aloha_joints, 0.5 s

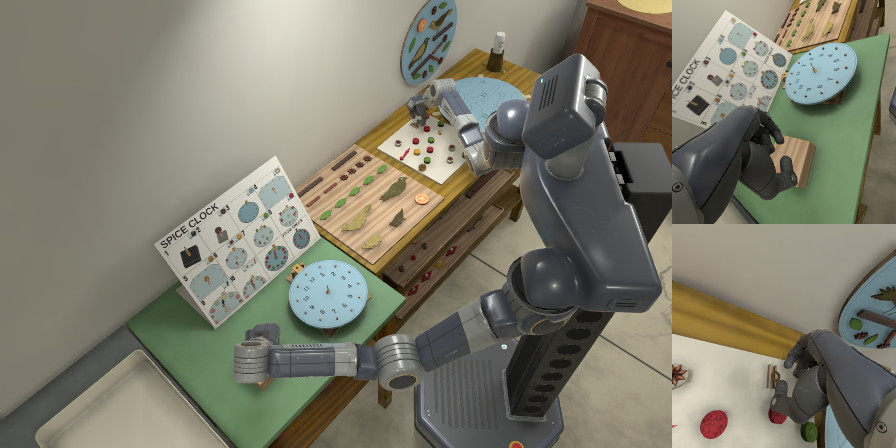R joints 85 45 -21 50 22 -57 -13, 274 -776 28, 0 0 -100, 52 -85 0, 9, tips 17 30 107, 18 64 108, 7 43 74, -10 40 66, -21 39 59. L joints 15 63 -4 41 42 -103 -84, 615 218 158, 0 0 -100, -14 99 0, 9, tips 17 -30 106, 18 -64 108, 7 -44 74, -10 -40 66, -21 -39 60. Torso joints 607. Base. Camera 353 738 1296, 11 -62 -77, -99 -9 -7
[0.254, 1.104, -0.074, 0.710, 0.731, -1.796, -1.471, 0.09, 0.017, -0.030, 0.106, 0.018, -0.064, 0.108, 0.007, -0.044, 0.074, -0.010, -0.040, 0.066, -0.021, -0.039, 0.060, 1.485, 0.784, -0.360, 0.871, 0.392, -0.987, -0.226, 0.09, 0.017, 0.030, 0.107, 0.018, 0.064, 0.108, 0.007, 0.043, 0.074, -0.010, 0.040, 0.066, -0.021, 0.039, 0.059, 0.607, 0.000, 0.000, 0.000]

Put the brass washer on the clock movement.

[0.253, 1.105, -0.074, 0.709, 0.731, -1.796, -1.471, 0.10, 0.017, -0.030, 0.106, 0.018, -0.064, 0.108, 0.007, -0.044, 0.073, -0.010, -0.040, 0.066, -0.021, -0.039, 0.060, 1.474, 0.775, -0.359, 0.822, 0.387, -0.930, -0.238, 0.09, 0.017, 0.030, 0.106, 0.018, 0.064, 0.108, 0.007, 0.043, 0.074, -0.010, 0.040, 0.065, -0.021, 0.040, 0.059, 0.607, 0.000, 0.000, 0.000]
